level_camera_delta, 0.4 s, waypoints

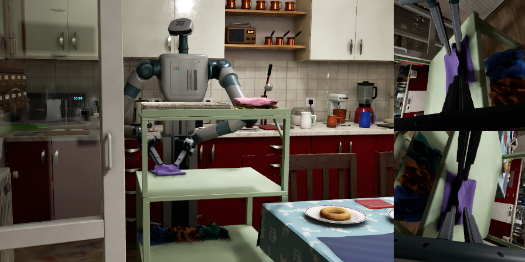R -196 461 2321, 49 59 -64, 23 -79 -56, 18. L -109 467 2355, -36 47 -81, -23 80 56, 2. Base. Camera 1301, 0 12 99, 100 -1 0

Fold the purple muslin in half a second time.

R501498498500492498506 L501497499500500500498 B500500500
